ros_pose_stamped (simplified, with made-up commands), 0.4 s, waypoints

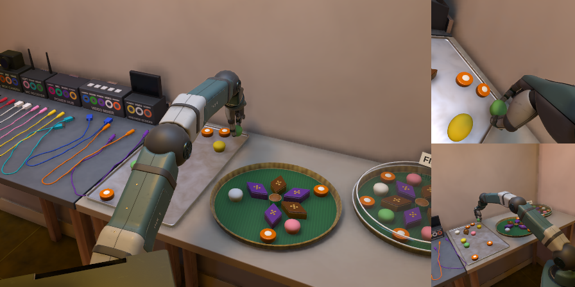R 699 -420 56, -2 -3 -100, 85 -52 0, 20, tips 15 23 124, 15 72 125, 6 44 69. Base. Camera -579 -85 849, 82 -17 -54, -22 -97 -3
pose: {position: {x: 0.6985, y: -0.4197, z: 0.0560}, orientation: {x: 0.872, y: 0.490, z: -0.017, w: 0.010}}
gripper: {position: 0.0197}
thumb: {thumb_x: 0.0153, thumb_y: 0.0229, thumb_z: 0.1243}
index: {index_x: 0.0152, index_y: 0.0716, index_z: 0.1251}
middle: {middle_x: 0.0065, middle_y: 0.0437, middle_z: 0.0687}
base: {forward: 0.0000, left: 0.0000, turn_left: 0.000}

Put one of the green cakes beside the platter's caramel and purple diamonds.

pose: {position: {x: 0.5524, y: -0.4811, z: 0.0789}, orientation: {x: 0.916, y: 0.401, z: -0.018, w: 0.007}}
gripper: {position: 0.0049}
thumb: {thumb_x: 0.0154, thumb_y: 0.0268, thumb_z: 0.1237}
index: {index_x: 0.0155, index_y: 0.0679, index_z: 0.1246}
middle: {middle_x: 0.0065, middle_y: 0.0437, middle_z: 0.0691}
